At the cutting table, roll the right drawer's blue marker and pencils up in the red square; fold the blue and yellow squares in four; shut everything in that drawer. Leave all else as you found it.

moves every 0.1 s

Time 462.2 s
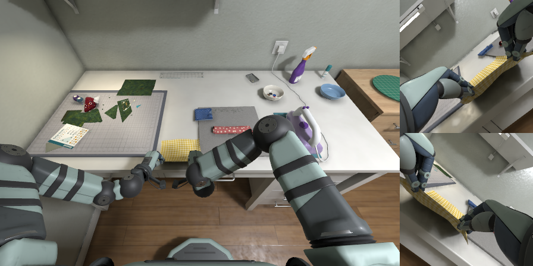C552 R488656333478591535500464593000t512535606i519541605m503540606r490538602e541576306 L457655333523591535500536407000t511464605i518457606m503459607r489462602e394578287 E500552

R500475509495500500500 L501476509495500500500e490467493
R501475509495500500500 L501477509494500501500e496469494
R502475511495500500500m500496498 L501476510494500501500e499470496
R502475511495500500500 L501477510494500501500
R502475511495500500500 L501477511494500501500
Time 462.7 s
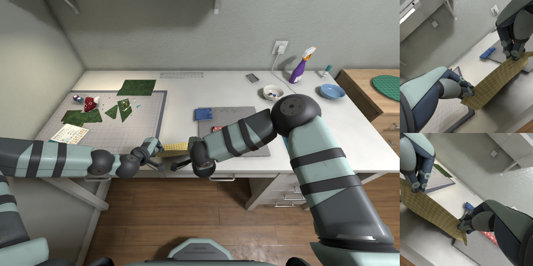C552 R488643339478594526500473596000t512535606i519541605m503540606r490538602e547561306 L458643339523594526500527404000t511464605i518457606m503459607r489462602e392562284 E500552

R502476511495500499500e515483497 L501477512494500501500
R502476510495500500500t501512497 L501477510494500501500
R503476509495500500500 L502477509495500501500
R506474509496500500500 L505476508495500501500
R509474508496500500500 L508475508495500501500
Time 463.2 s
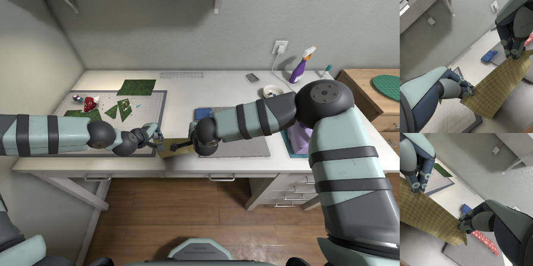C552 R490630344479596518499482598000t512535606i519541605m503540606r490538602e554552304 L459630345522596517499518402000t511463605i518457606m503459607r489462602e397550284 E500552

R513475507496500500500 L511475507496500501500
R515476506496500500500 L514477505496500501500
R517480505496500500500 L517481504497500501500
R518485503497500500500 L518486503497500501500e517491508
R521490501498500500500 L520489502497500500500
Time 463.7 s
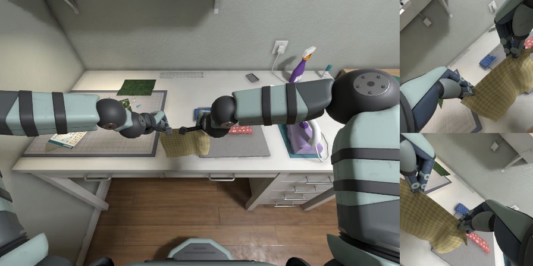C552 R496621347479597512499488599000t512535606i519541605m503540606r490538602e563544300 L466621348521597512499512401000t512463605i518456606m503459607r489462602e405540287 E500552

R523493500 L522492500498500500500
R526495500499499500500 L526494500
R528495499498499500500 L528495500499501500500
R529496499e528502491 L528497499
R529497499499500500500e527505491 L528497499499500500500
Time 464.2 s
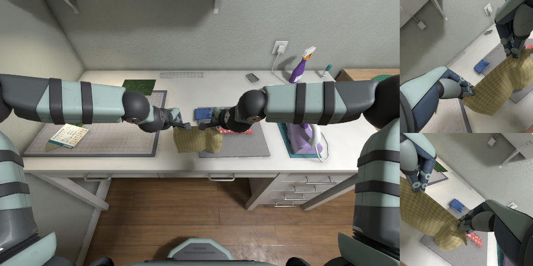C552 R511618347479597509498490600000t512535606i519541605m503540606r490538602e577543295 L481618348522597508498509400000t512463605i518456606m503459607r489462602e417537292 E500552

R527499499499500500500e526506491 L527499498
R526500499 L525499499
R526501499 L524501499
R526501499 L524502499
R524502499t501513496i498493497 L523502498
